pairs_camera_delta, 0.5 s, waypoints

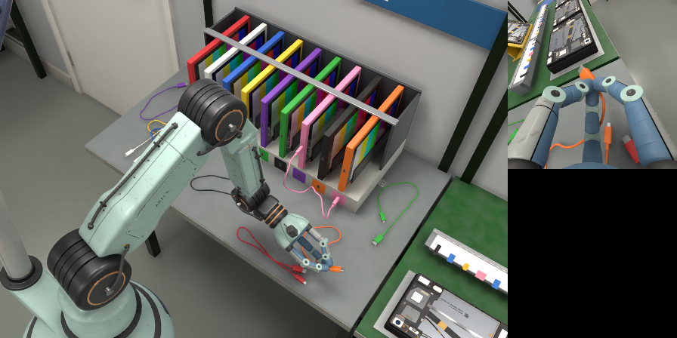R 174 228 1236, 73 68 -10, -57 68 46, 0, tips 0 -5 147, 8 4 147, -8 4 147. Base. Camera 1205, -1 -62 -79

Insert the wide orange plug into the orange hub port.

position x=-29 y=-52 z=+27 rotation rx=-26.9 ry=-11.4 rz=-14.8 thumb thumb_x=+0 thumb_y=+7 thumb_z=-4 index index_x=-8 index_y=-5 index_z=-5 middle middle_x=+10 middle_y=-5 middle_z=-5 | base forward=+0 left=+0 turn_left=+0.0
